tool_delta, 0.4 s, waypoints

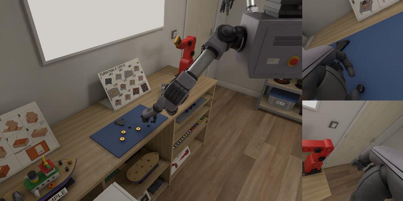R 519 247 1527, 0 100 0, -1 0 100, 96, tips 15 -12 123, 26 105 124, 5 106 125, -16 106 122, -40 102 103. L -15 850 1041, 0 100 0, 97 0 -23, 13, tips 15 -27 108, 23 -66 110, 5 -44 74, -11 -40 66, -27 -37 60. Base. Camera 891, 0 54 84, 100 0 0

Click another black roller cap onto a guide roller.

L496498525500500500499t500499500i500500500m500500500r500500500l500500500 B500500500
